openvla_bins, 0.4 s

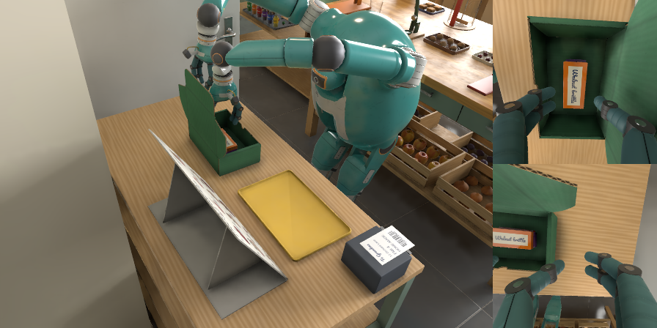R -150 -281 1425, -14 78 61, -62 -55 56, 29, tips 0 -24 145, 12 23 147, -12 23 147. L -75 -138 1338, -3 76 64, -87 30 -40, 57, tips 0 38 146, 12 -37 147, -12 -37 147. Base. Camera 888, 2 -76 -65

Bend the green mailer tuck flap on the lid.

128 123 108 134 97 109 60 128 128 128 128 128 128 128 128 128 128 118 119 128 128 128 118 128 128 128 128 128 128 128 128 128 128 128 128
